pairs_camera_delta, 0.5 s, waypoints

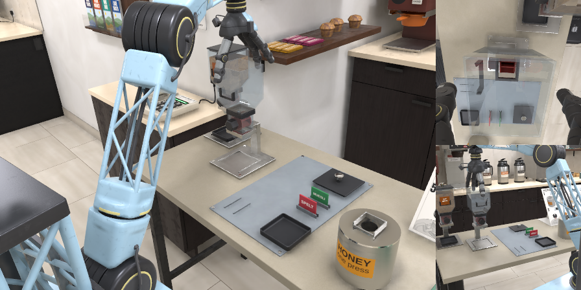R 68 -243 1213, 7 88 47, 75 -36 55, 152, tips 0 -90 177, 30 119 162, 0 85 179, -30 117 163. Base. Camera 697, -6 -88 -47

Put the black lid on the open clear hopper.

position x=-1 y=-17 z=-9 grip=-6 thumb thumb_x=+0 thumb_y=+6 thumb_z=-1 index index_x=+0 index_y=+6 index_z=-5 middle middle_x=+0 middle_y=-4 middle_z=-1 ring ring_x=+0 ring_y=+7 ring_z=-6 | base forward=+0 left=+0 turn_left=+0.0
